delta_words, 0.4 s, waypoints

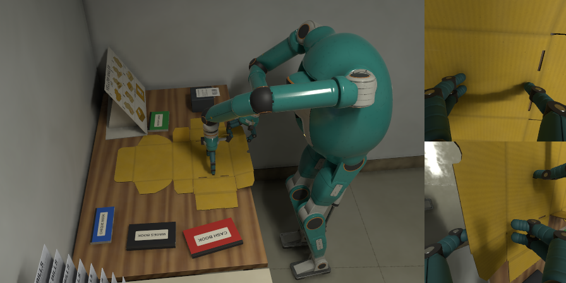R 77 1218 1559, -47 88 -5, -88 -47 -6, 50, tips 0 -35 130, 12 32 130, -12 32 130. L -33 1219 1404, 0 100 1, 8 1 -100, 101, tips 0 59 145, 12 -58 147, -12 -58 147. Base. Camera 1238, -2 62 78, 100 3 0

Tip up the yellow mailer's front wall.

R left 46 up 50 near 4 tipaway 0 close 13t500503498i500501500m500500500 L right 1 down 16 near 1 tipright 1 close 15t500494501i500503501m500500501
